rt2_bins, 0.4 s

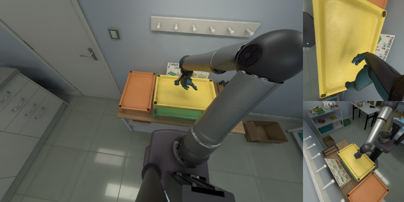R 468 -56 373, -20 -74 -64, 56 45 -70, 66, tips 15 6 124, 23 87 126, 6 88 125, -10 40 66, -21 39 59. Base. Camera 7 163 958, 48 7 -88, 14 -99 0

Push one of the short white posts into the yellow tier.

0 137 51 121 173 97 82 79 128 128 128 128 128 128 128 128 128 128 128 128 128 128 128 128 128 128
